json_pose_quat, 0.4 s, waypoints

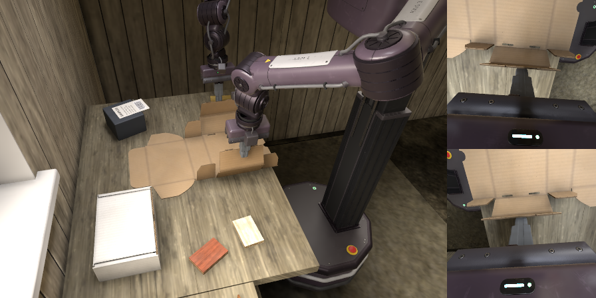R 452 -144 924, 0 13 -99, 100 0 0, 0. L 448 143 924, 0 -13 -99, -100 -1 0, 0. Base. Camera 686 805 1565, -19 -72 -67, -97 25 1
{"right": {"position": [0.452, -0.144, 0.924], "rotation": [0.047, -0.704, -0.707, -0.045], "gripper": 0.000}, "left": {"position": [0.448, 0.143, 0.924], "rotation": [0.045, 0.708, -0.704, 0.045], "gripper": 0.000}, "base": [0.000, 0.000, 0.000]}

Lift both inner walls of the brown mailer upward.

{"right": {"position": [0.449, -0.076, 0.914], "rotation": [0.086, -0.700, -0.704, -0.082]}, "left": {"position": [0.446, 0.076, 0.914], "rotation": [0.081, 0.704, -0.700, 0.083], "gripper": 0.001}, "base": [0.000, -0.001, 0.000]}
